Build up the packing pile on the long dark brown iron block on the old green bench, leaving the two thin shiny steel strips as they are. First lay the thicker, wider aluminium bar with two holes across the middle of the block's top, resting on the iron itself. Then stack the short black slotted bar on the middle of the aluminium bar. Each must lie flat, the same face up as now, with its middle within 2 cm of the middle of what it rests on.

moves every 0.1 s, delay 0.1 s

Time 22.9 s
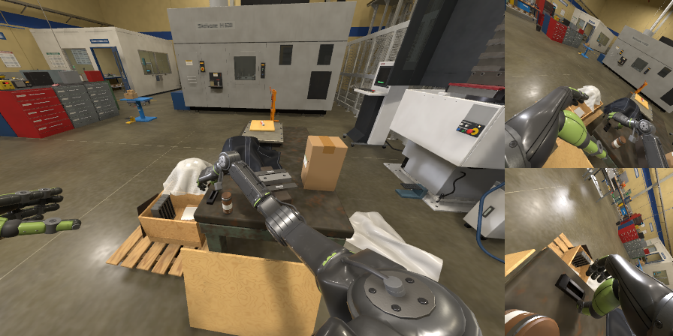C531 R455621401501594533401496513052t515513624i521580625m504581625r488580622l472583609e525597332 L421552302553540575581503442096t515512623i521394624m504394625r487393622l472396602e384588208

hold
hold
R501499500
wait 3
R500509501
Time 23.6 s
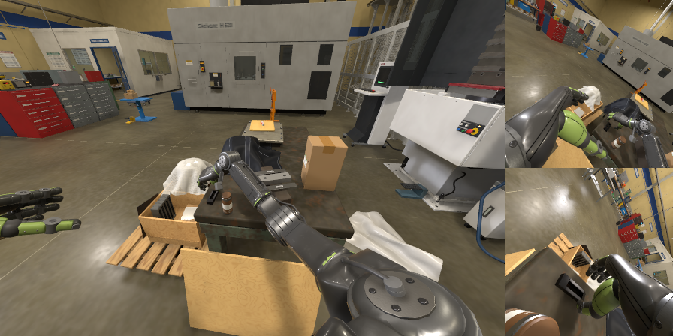C531 R455621401501594533401496513052t515513624i521580625m504581625r488580622l472583609e526597332 L421552302553540575581503442096t515512623i521394624m504394625r487393622l472396602e384588208

R499520503
R499523504500500499500
R500520504t500504500i500496500m500495500r500496500l500495500
R500513503t501511499i500495500m500497499
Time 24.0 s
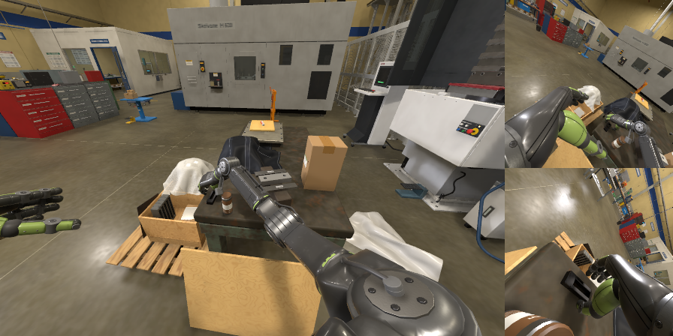C531 R454630403502595533401497513052t515513624i521580625m504581625r488580622l472583609e525598331 L421552302553540575581503442096t515512623i521394624m504394625r487393622l472396602e384588208

R501508501t500504500m500496500r500496500
R500503500t500510500i500488500m500488500r500488500l501488500
Rt499509500i500489500r500488500l501488500
R501500499t500509500i500488500m500488500r500487500l500488500
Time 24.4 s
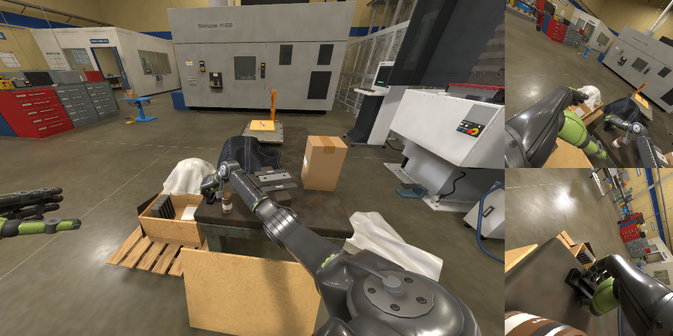C531 R454633404501594533401497513034t515523624i521571625m504571625r487571622l472573610e524599330 L421552302553540575581503442096t515512623i521394624m504394625r487393622l472396602e384588208

R501500499t500504499i500498499m500499499r500496500l500497500
Rt502521493i499490496m500496497
Rt504536485i499482493m500492496
Rt505540481i499479492m500489495
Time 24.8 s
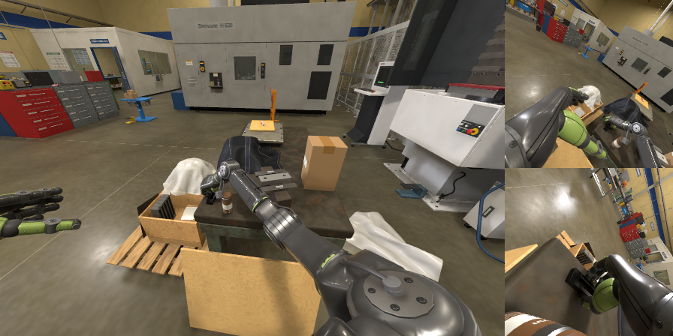C531 R454633404501594533401497513025t515527623i521567625m504568625r487564622l472566609e524599330 L421552302553540575581503442096t515512623i521394624m504394625r487393622l472396602e384588208

Rt505539481i499476491m501486495r500498499l500499500
Ri499475491m501485495r500496499l500497500
Rt504538482r501492497
Rt503534485i501476492m500486496r501493498
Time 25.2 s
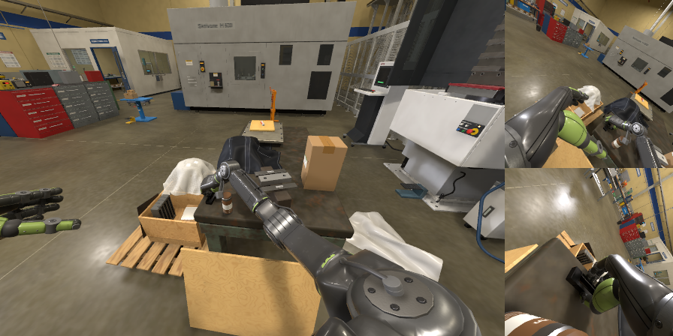C531 R454633404501594533401497513024t516529623i519568625m504568625r487564622l472565609e524599330 L421552302553540575581503442096t515512623i521394624m504394625r487393622l472396602e384588208

Rt504538482i501474491m500486495
hold
Rt503539481
Rr500494498
hold
R501499499
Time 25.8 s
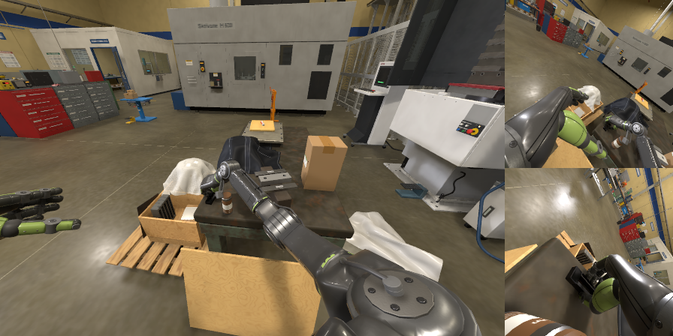C531 R454633404501594533401497513023t517529623i521567625m503567625r488563622l472564609e524599330 L421552302553540575581503442096t515512623i521394624m504394625r487393622l472396602e384588208

R501493499
R501485499
R503472499501501501500
R507462499501504501500
R517460499501510500500
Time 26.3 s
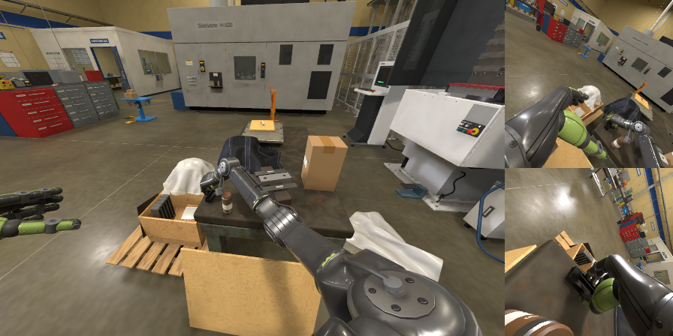C531 R455626404502594533401497514023t517528623i522567625m503567625r487562622l472564609e525597332 L421552302553540575581502442096t515512623i521394624m504394625r487393622l472396602e384588207

R526463499500516500500t501539481
R531469499500518501500
R533471500500519501500
R536473500500519501500
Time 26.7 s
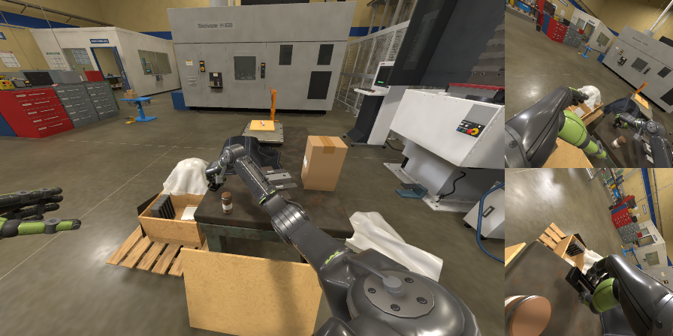C531 R464613404507594533406496533023t516528623i522567625m503567625r487562622l472564609e531597333 L421551302553540575581503442096t515512623i521394624m504394625r487393622l472396602e384588208

R537474499501519501500
R538475499501519500500
R539477499500519500500
R540480499500519500500
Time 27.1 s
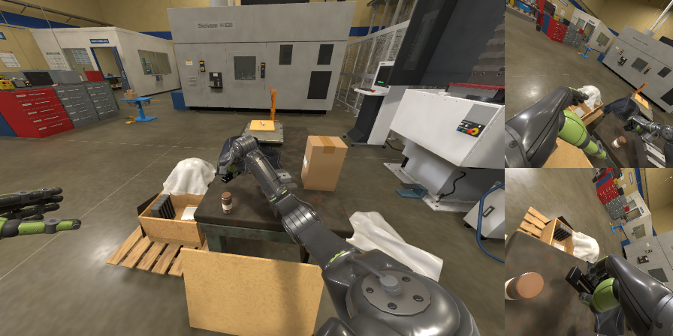C531 R482601404516594530421494561023t516528623i522567625m503567625r487563622l472564609e540597334 L421552302553540575581503442096t515512623i521394624m504394625r487393622l472396602e384588207

R541482499500518500500
R543484499500518500500
R544487499500519501500
R545492498500519501500
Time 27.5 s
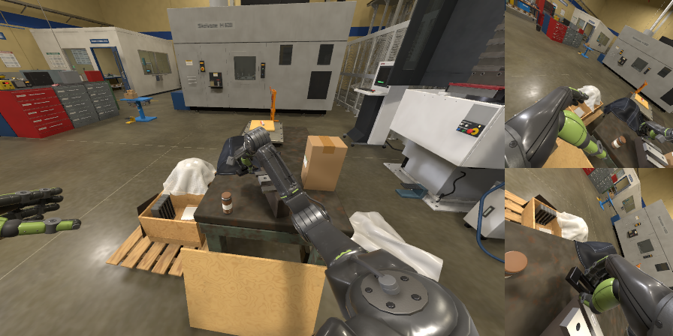C531 R498595404523594526438493578023t516528623i522567625m503567625r487563622l472564609e545597334 L421552302553540575581503442096t515512623i521394624m504394625r487393622l472396602e384588208

R546496498500518500500
R543502498500516500500
R537507498500514500500t500539481m501486494
R525511499500509499500
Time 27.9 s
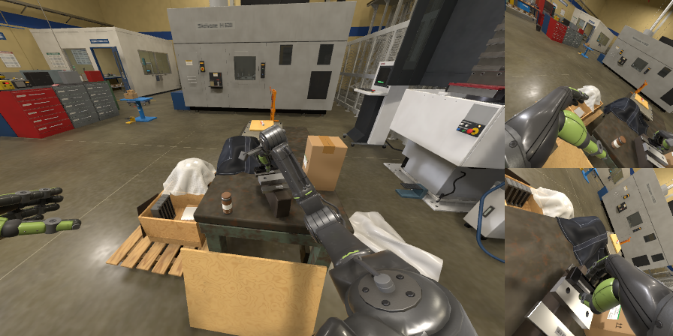C531 R518594404528594519461493592023t516528623i522567625m503567625r487563622l472564609e554598333 L421552302553540575581503442096t515512623i521394624m504394625r487393622l472396602e383588208

R514511499500505499500
R505506498
R502500498
hold
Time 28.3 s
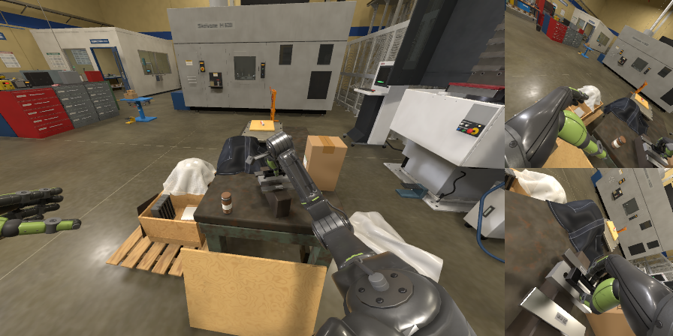C531 R525599404530594516470493595024t515528623i522566625m504567625r487563622l472564609e559601330 L421552302553540575581503442096t515512623i521394624m504394625r487393622l472396602e383588208

hold
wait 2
R499498499
R498498498
hold
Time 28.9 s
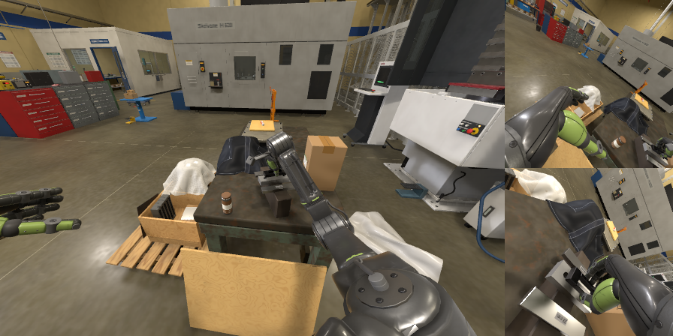C531 R525599404530594516470493595024t515528623i522566625m504567625r487563622l472564609e559601330 L421552302553540575581503442096t515512623i521394624m504394625r487393622l472396602e383588208

hold
hold
R501501500500502499500
R501504501500503498500
R500505501
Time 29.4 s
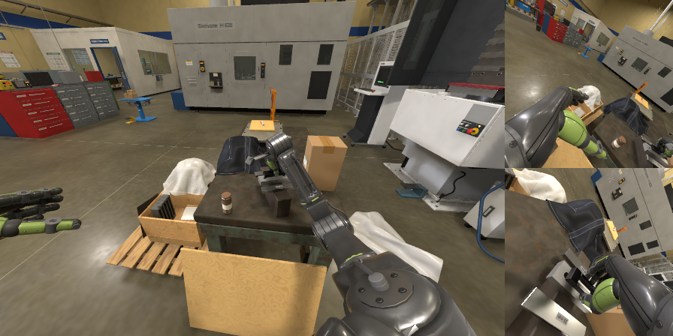C531 R525599404531594516471493596024t515528623i522566625m504567625r487563622l472564609e558601330 L421552302553540575581503442096t515512623i521394624m504394625r487393622l472396602e383588208

R499504500
R500503499
R500502498
hold
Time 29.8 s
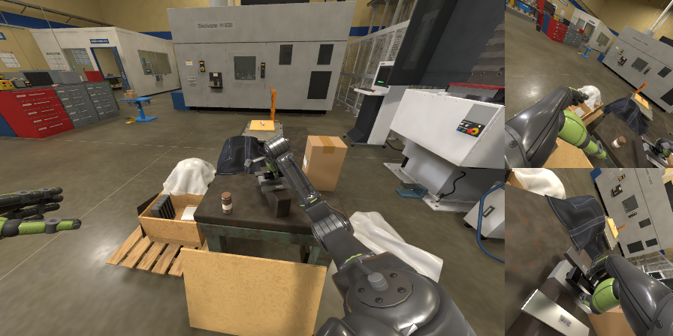C531 R526602405532593516472494596024t515528623i522566625m504567625r487563622l472564609e558602330 L421552302553540575581503442096t515512623i521394624m504394625r487393622l472396602e383588208

hold
R500499498
hold
Rt500521493i499487496m501492497r501496499
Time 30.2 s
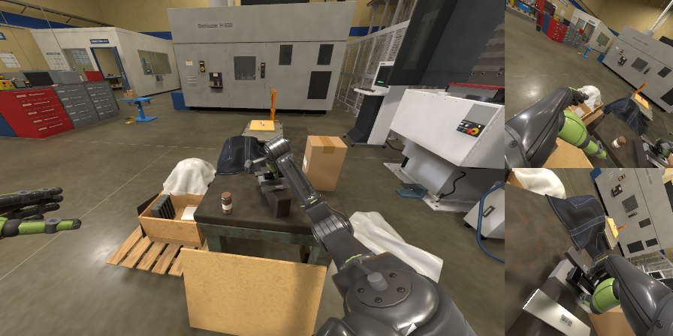C531 R526602405532593516472493596023t515528623i522566625m504567625r487563622l472564609e558602329 L421552302553540575581503442096t515512623i521394624m504394625r487393622l472396602e383588208

Rt501500500i500499500m500499500r500499500
R500498499t500498500i500502500m500502500r500502500l500502500
Rt500497500i500504500m500504500r500505500l500505500
Rt500492500i500509500m500508500r500511500l500511500
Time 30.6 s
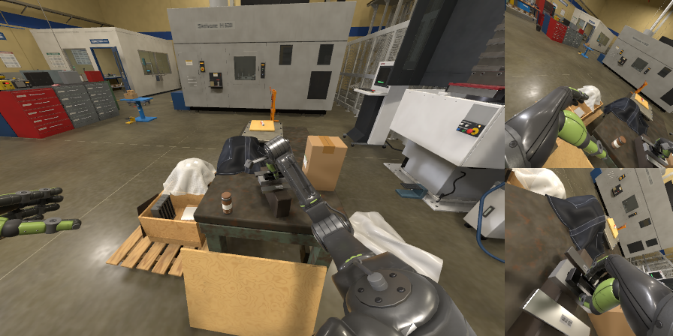C531 R526602405532593515472494596028t515525624i522568626m504569626r487564622l472565609e558602330 L421552302553540575581503442096t515512623i521394624m504394625r487393622l472396602e383588208

Rt500492500m500507500r500510500l500511500
Rt500494501i500503500m500503500l500508500
Rt500499501
R499494498
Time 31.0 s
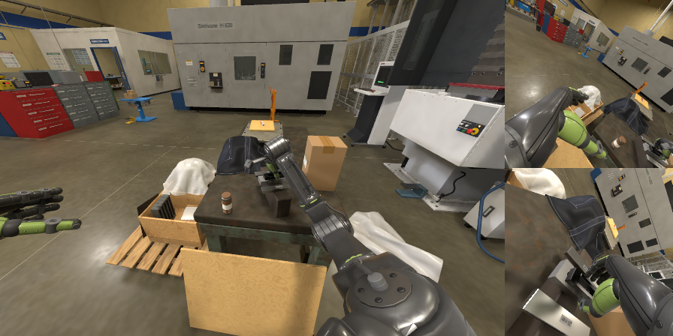C531 R526602405532593516472494596043t515518624i522575626m504575626r487575622l472576610e558602330 L421552302553540575581503442096t515512623i521394624m504394625r487393622l472396602e383588208

R497485497
R498473496
R503464497
R513461499t500489500i500511500m500511500r500511500l500511500
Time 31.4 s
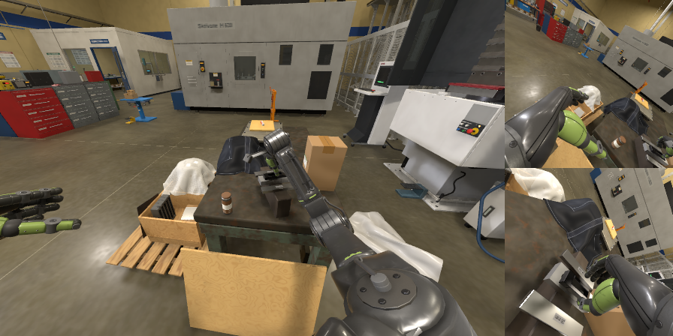C531 R525594404532593516472493596041t515519625i521574626m504575626r487575622l472577610e557599332 L421552302553540575581503442096t515512623i521394624m504394625r487393622l472396602e383588208

R526463501t500480500i500520500m500520500r500517500l501516498
R536466503r500517500
R540470504r500511499
R540472504t500497499l500503499
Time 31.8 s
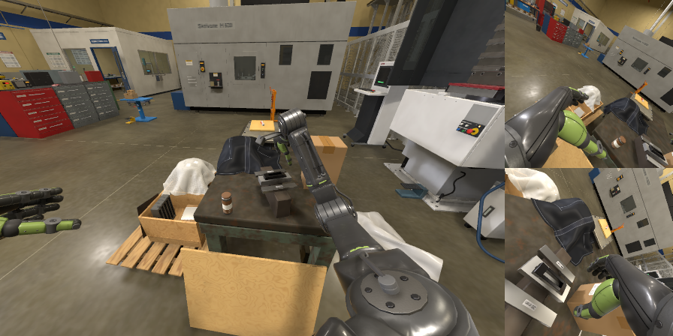C531 R537579406532593516472494596077t515501625i522593626m504593626r487592622l473592608e560590336 L421552302553540575581503442096t515512623i521394624m504394625r487393622l472396602e384588208

R539474504
R533477503
R526481502l500501500
R517488500
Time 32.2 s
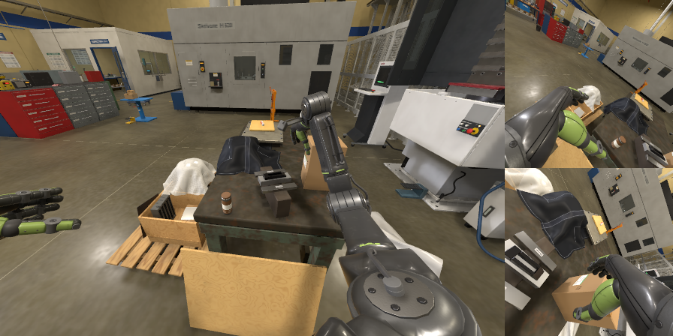C531 R552569408532594515472494596080t515500624i522594626m504594626r487595621l473594607e567583336 L421552302553540575581503442096t515512623i521394624m504394625r487393622l472396602e383588208

R508494499l499502500
hold
hold
hold
